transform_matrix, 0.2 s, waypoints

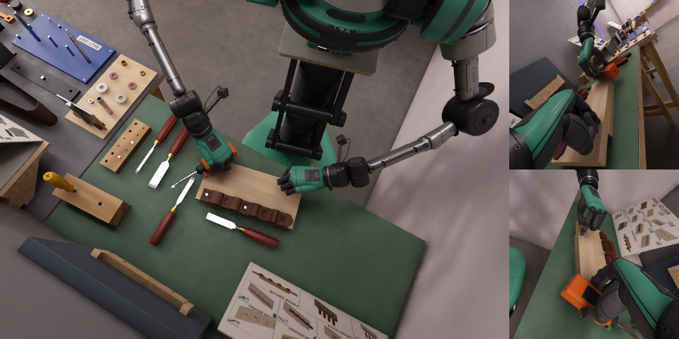R 380 -226 889, 0 0 -100, 56 83 0, 34, tips 16 9 125, 21 59 127, 4 58 126, -13 56 122, -27 54 109. L 395 -31 867, 12 -40 -91, -23 88 -42, 0, tips 21 -44 81, 17 -48 125, 6 -44 74, -10 -40 66, -22 -39 60. Base. Camera 679 -84 1732, -33 -5 -94, -25 97 4
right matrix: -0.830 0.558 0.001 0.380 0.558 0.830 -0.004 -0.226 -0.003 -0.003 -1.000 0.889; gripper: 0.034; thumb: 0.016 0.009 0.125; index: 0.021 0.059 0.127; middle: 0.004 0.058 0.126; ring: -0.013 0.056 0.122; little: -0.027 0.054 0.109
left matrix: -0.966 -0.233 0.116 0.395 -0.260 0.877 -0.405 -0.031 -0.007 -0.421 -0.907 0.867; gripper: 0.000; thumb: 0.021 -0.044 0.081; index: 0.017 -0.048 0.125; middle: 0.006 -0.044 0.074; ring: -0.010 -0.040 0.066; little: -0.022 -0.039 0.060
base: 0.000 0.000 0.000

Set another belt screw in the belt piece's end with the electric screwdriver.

right matrix: -0.829 0.560 -0.005 0.379 0.560 0.829 -0.005 -0.228 0.001 -0.007 -1.000 0.888; gripper: 0.020; thumb: 0.015 0.019 0.125; index: 0.021 0.057 0.126; middle: 0.004 0.052 0.125; ring: -0.013 0.052 0.121; little: -0.027 0.053 0.109
left matrix: -0.966 -0.233 0.117 0.396 -0.260 0.878 -0.403 -0.032 -0.009 -0.419 -0.908 0.865; index: 0.017 -0.047 0.125; ring: -0.009 -0.040 0.066
